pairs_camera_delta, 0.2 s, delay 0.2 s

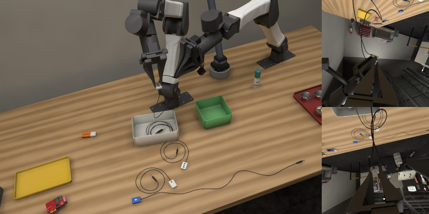R -10 -78 945, 23 97 -4, 97 -23 11, 19. L 57 -110 977, -76 60 -24, 60 52 -61, 5. Camera 1738, -11 -70 -71

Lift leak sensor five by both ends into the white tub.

R: position x=-2 y=-1 z=+0 rotation rx=-0.4 ry=-0.5 rz=-0.2 grip=-10 | L: position x=-3 y=-2 z=-2 rotation rx=-0.5 ry=-0.2 rz=+0.7 grip=-5
